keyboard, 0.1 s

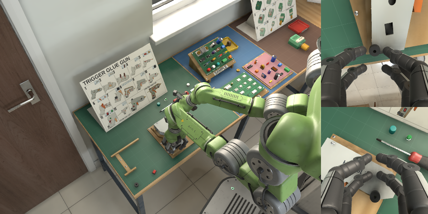R 64 1191 832, -49 85 21, 39 -1 92, 6, tips 18 -11 147, 18 10 146, -18 11 146, -18 -11 146. L 63 1197 629, 3 100 -7, 91 0 42, 27, tips 18 21 146, 18 -22 146, -18 -22 146, -18 22 146. Base. Camera 2009, 0 81 58, 100 0 0

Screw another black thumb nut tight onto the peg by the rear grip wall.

L> d3 w3 q13 x6 thumb 0 -3 0 index 0 4 0 middle 0 4 0 ring 0 -5 0
